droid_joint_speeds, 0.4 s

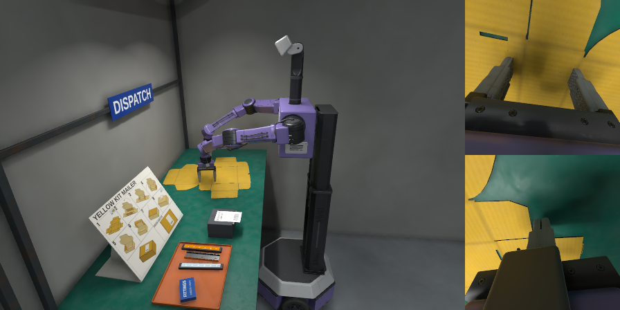R joints 87 37 62 62 -57 -74 31, 603 -306 31, 0 0 -100, 23 -97 0, 0. L joints 84 0 63 56 -58 -75 -5, 554 -10 15, 0 -1 -100, 99 16 0, 84. Torso joints 795. Base. Camera 162 1462 797, 14 -91 -38, -99 -14 -3

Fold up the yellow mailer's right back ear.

[-0.01, -0.01, 0.00, -0.03, 0.01, 0.00, -0.01, 0.95, 0.00, 0.00, 0.00, 0.00, 0.00, 0.00, 0.00, 0.11, 0.000, 0.000, 0.000, 0.000]
